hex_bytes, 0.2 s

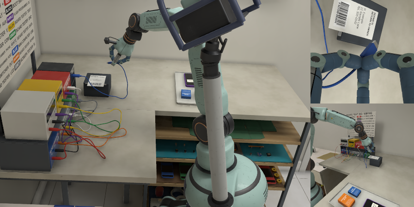R -151 656 1471, -46 85 25, 23 -17 96, 0, tips 0 -8 132, 6 3 131, -7 6 132. Base. Camera 1683, 3 51 86, 100 -6 0

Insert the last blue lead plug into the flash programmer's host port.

8836037D78BA8F9685FFF800800800800800800800800800800800800
